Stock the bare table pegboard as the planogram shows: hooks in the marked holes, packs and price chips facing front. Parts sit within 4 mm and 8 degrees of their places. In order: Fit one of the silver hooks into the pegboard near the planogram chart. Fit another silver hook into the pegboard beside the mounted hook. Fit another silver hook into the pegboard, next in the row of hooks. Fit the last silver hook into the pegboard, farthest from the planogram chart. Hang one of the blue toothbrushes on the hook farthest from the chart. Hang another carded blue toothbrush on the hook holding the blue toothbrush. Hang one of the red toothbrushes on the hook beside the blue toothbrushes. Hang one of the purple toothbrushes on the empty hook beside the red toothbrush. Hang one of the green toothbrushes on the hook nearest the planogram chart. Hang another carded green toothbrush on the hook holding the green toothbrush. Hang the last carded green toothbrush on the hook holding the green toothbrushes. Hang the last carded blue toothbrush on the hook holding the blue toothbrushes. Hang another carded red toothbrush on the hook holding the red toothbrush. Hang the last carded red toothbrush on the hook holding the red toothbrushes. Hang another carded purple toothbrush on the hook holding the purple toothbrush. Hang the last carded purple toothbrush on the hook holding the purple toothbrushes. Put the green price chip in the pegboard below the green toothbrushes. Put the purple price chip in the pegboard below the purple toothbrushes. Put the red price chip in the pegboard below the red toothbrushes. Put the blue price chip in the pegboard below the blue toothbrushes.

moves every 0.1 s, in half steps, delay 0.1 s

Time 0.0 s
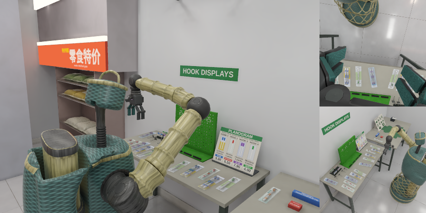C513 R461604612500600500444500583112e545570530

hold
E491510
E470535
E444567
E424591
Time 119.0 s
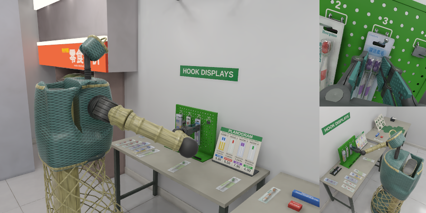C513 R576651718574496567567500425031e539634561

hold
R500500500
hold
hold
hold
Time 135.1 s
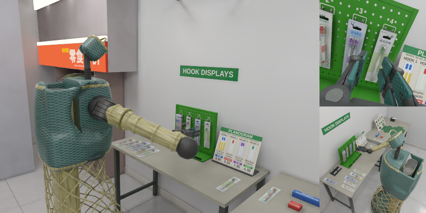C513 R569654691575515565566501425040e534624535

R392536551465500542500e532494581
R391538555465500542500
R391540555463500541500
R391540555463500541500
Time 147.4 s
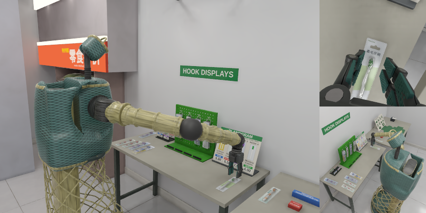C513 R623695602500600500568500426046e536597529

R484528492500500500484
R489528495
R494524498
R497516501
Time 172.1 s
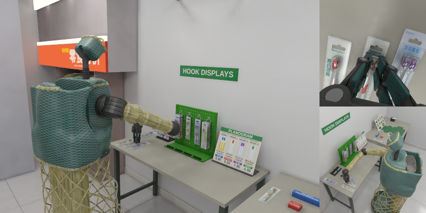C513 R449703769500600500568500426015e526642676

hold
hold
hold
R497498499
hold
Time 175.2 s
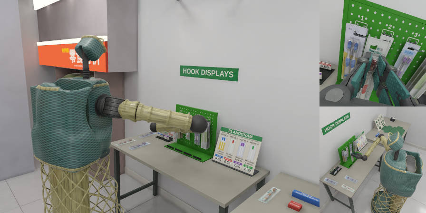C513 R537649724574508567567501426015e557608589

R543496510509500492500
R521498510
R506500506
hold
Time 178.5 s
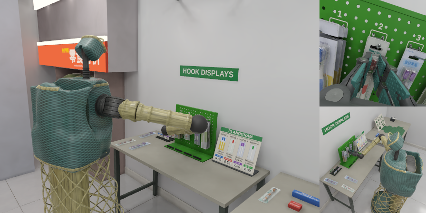C513 R557649733574496567567502426023e557608591

hold
hold
hold
R488500489
R473500477
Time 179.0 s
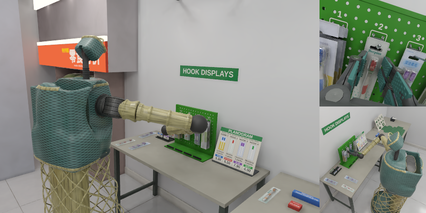C513 R557649733574496567567502426035e557608591

R446500466497500502500
R421502469491500508500
R402510491485500517500e501514526
R395516515480502523510e504520560
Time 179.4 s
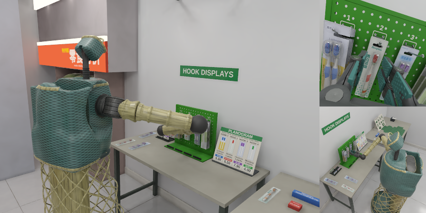C513 R543650726574503567567502426035e557609590

R394520540475502527500e505522590
R394524554471500529500
R394524561471500529500
R395524563472500531500
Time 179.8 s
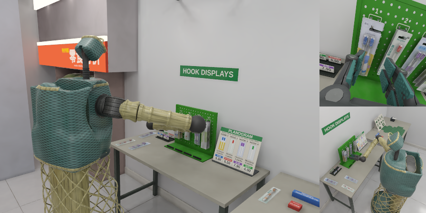C513 R520655735571530564567501425045e557613614

R397526562472500531500e483520625
R399528561472498531500e473522622
R398530564471498532500e466522622
R398528564471498532500e460526616
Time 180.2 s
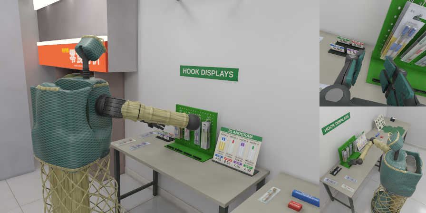C513 R501660747562555556567500425045e553617634

R400530563471498529500
R400532560472500531500
R400534560472500531500
R400538560472498531500e442532592
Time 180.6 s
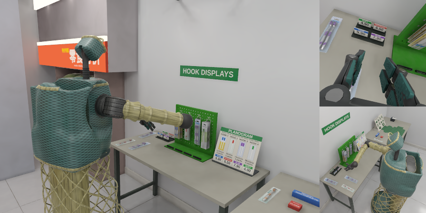C513 R479667760547578542567499426045e544622659

R401540557474498530500e438540583
R402544551474498530500e436538577
R403548549474498530500e433542569
R405554545475500531500
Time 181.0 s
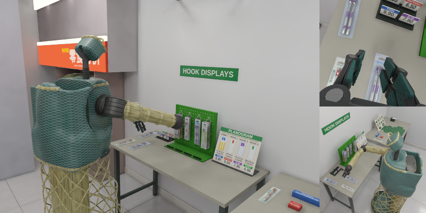C513 R455677774525595521568499427045e526632682

R411564533474500530500
R424564520477498527500
R447552507485498520500
R469534501492500513500
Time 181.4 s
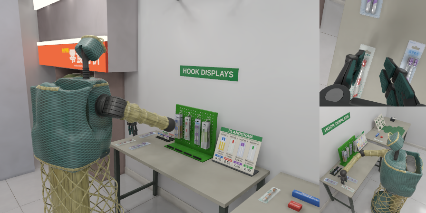C513 R438689780506600504568499427045e516639690

R487518499497500507500
Re496510498
R503500501500500500500
hold
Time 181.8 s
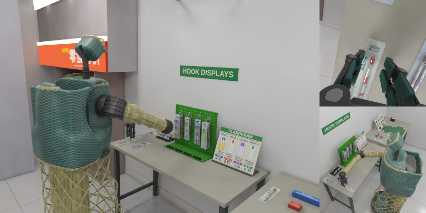C513 R433694781500600500569500427045e513643691

R500502500
R498512497
R496522493500500500484
R496532493
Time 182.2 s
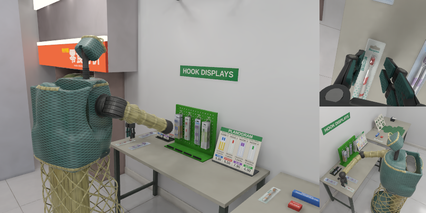C513 R433695780500600500569500427045e513644690

R497536495e493522493
R499528498
R498518501
R499508498
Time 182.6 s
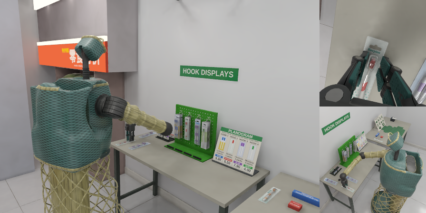C513 R433702779500600500569500427029e512647689

R499502498
hold
R500500500500502500484
hold
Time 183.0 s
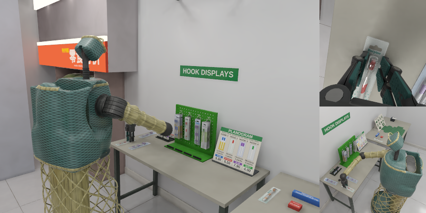C513 R433703779500600500569500427029e512648689

hold
R498500501
hold
R500500500500498500497
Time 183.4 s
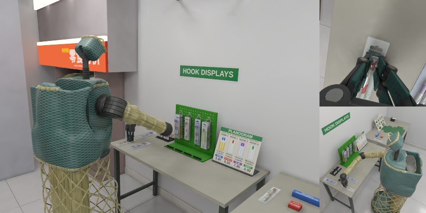C513 R433703779500600500568500427015e511648689

hold
R497500499
hold
R500500500
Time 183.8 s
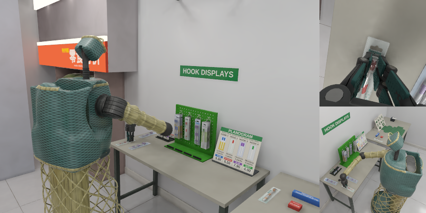C513 R433703779500600500569500427015e512648689

hold
hold
R502500499
hold
hold
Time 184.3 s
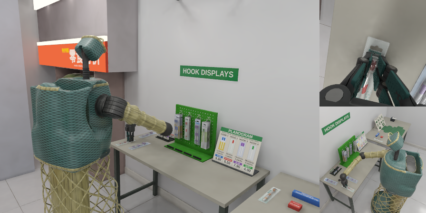C513 R433703779500600500569500427015e512647689

hold
R500492500
R501480502
R510460501504502495500
R523442499508502490500
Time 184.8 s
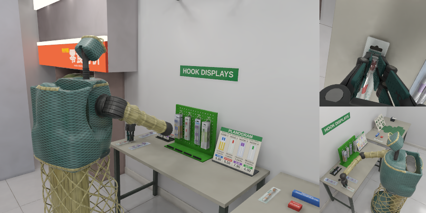C513 R433700779500600500568500427015e513645689

R548428492515500483500e537460487
R565426483520500477500e550456474
R581430470524500472500e561450459
R589436460526500470500e567450445
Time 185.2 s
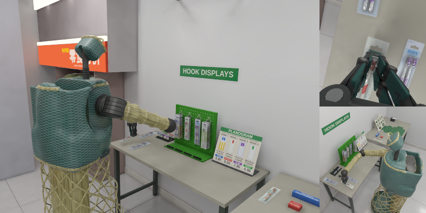C513 R445685777515598513568500427015e524635683

R593444452526500470500e567454435
R594450446526502470500e568460425
R595454444526502470500e563462422
R595458441525502469500e560462417
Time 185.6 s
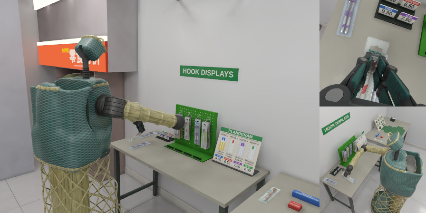C513 R463674767533589530568500426015e535628672

R597460440525502469500e555464410
R596462438526500470500e551466400
R596462438526500470500e547472394
R597464437526502470500
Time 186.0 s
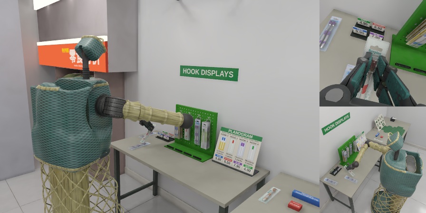C513 R484665754552572547567500426015e547620651

R597466437528502469500
R596468438528500469500
R596468438526500470500
R597468437526502470500e513484373
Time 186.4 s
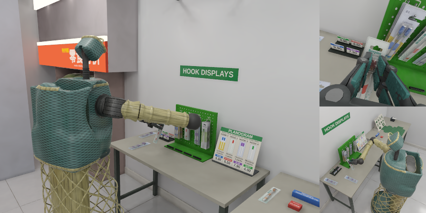C513 R505657740565548559567500426015e555614626

R598470439528502469500
R599472443528500469500
R599474453526500470500
R596478464524500474500
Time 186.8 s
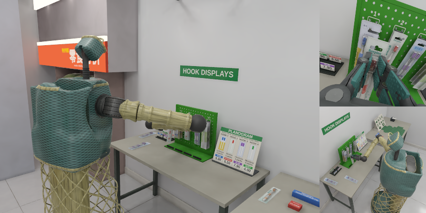C513 R527650727573519566567501426015e557609598

R581484484518500481500
R562490502513500487500
R538496510
R517498510
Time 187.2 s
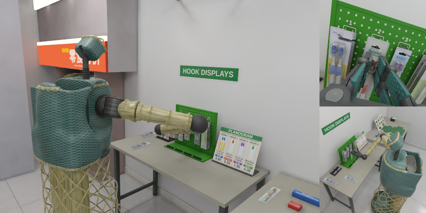C513 R545647723574499567567501426015e556606585

R503498505
hold
hold
R498500504
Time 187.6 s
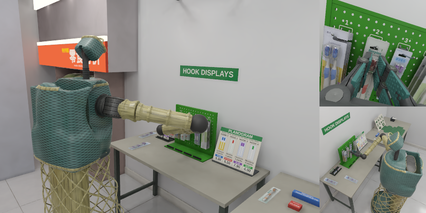C513 R547647724574498567567501426015e556606585

hold
R499498503
R502498503
R507500507502500499500
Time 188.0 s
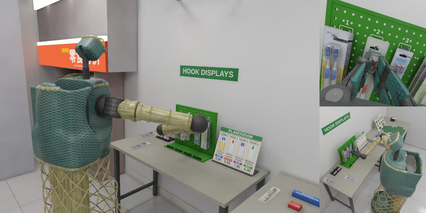C513 R547647725574498567567501426015e556606586

R509500510
R509500513
R508498512
R509500510
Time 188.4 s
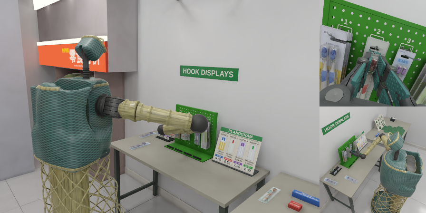C513 R550647727574497567567502426015e557606588

R510504508
R509506506
R505504504e498508504
R502502503e498508501
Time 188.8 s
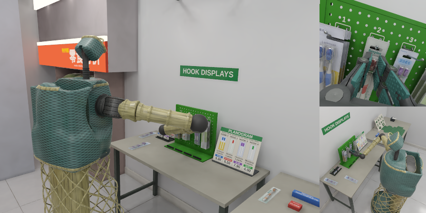C513 R552648728574497567567502426015e557606588

hold
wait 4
R497498502
hold
hold
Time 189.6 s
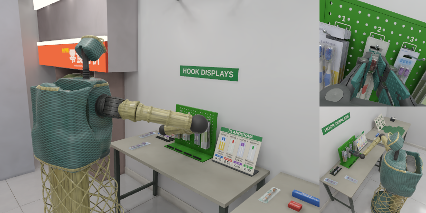C513 R552648729574497567567502426015e557607589

hold
R501500502
R502502503
R503504505501502497500
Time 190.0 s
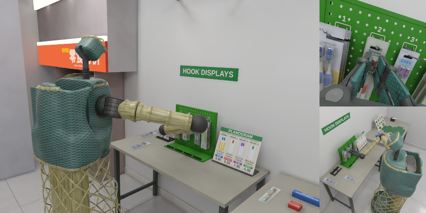C513 R552648729574497567567502426015e557607589

R505504504
hold
R500498500500500500520
hold
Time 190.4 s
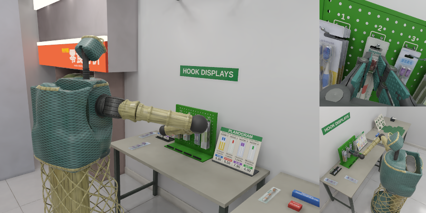C513 R553649730575496566566501425015e557608590

R497498502
hold
hold
R501500497
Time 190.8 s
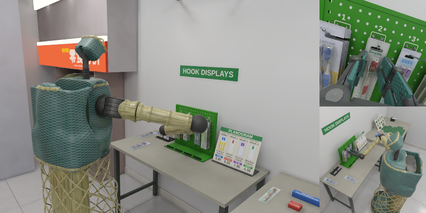C513 R553649730575496566566501425035e557608590

hold
hold
R497498502
R498498501
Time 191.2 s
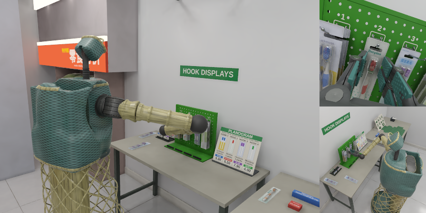C513 R553649730575496566566501425035e557608590

hold
R494500494
R481500486
R458504485494500506500
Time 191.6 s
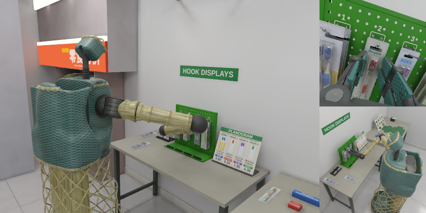C513 R551649728575496566566501425035e557608589

R433512490486500514500
R413522508477500523500
R405532535469500533500
R403538553465500538525e504514596
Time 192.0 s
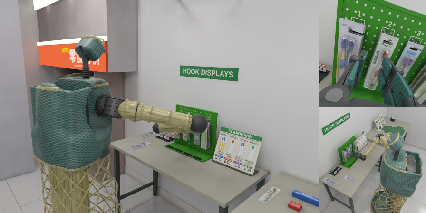C513 R534653730573519565566500425035e557608598

R403540560462500540500e500516608
R403544560462498540500
R406544561462498540500
R405544559462498540500
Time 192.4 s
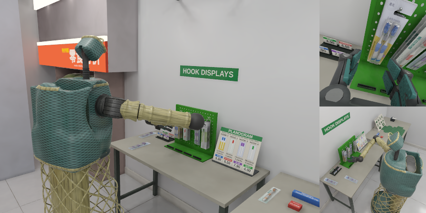C513 R514663743562557555567499426060e556611622

R404546558462498540500e476512615
R404548555462498540500e470520609
R405550552463498542500e466522603
R405554549463498542500e465528591
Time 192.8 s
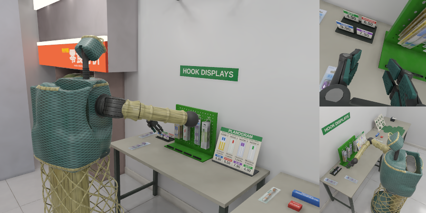C513 R495672754543582538568498427060e552614641

R406558544463498542500e459536586
R409562533463498542500e458542574
R415566521465498538500e460546558
R435560510472498531500
